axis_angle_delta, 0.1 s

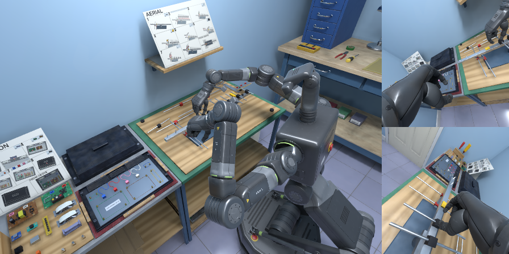R 571 81 967, 1 0 -100, 20 98 1, 12, tips 15 27 124, 15 66 125, 6 42 73, -10 40 66, -21 39 59. L 358 360 1123, 11 0 -99, -99 -10 -11, 15, tips 15 -26 124, 16 -68 125, 6 -44 74, -10 -40 66, -22 -40 60. Base. Camera -60 848 1739, 52 -55 -66, -76 -64 -6

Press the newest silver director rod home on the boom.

right position: -0.3 0.2 -1.8; rotation: 0.05 1.00 0.06 0.8; gripper: 1.1; thumb: 0.0 0.2 0.1; index: 0.0 0.0 0.0; middle: 0.0 0.0 0.1; ring: 0.0 0.0 0.0; little: 0.1 0.0 0.0
left position: 0.0 0.0 0.0; rotation: -0.45 0.85 0.27 0.1; gripper: 1.5; thumb: 0.0 0.0 0.0; index: 0.0 0.0 0.0; middle: 0.0 0.0 0.0; ring: 0.0 0.0 -0.1; little: 0.0 0.0 0.0
base: 0.0 0.0 0.0
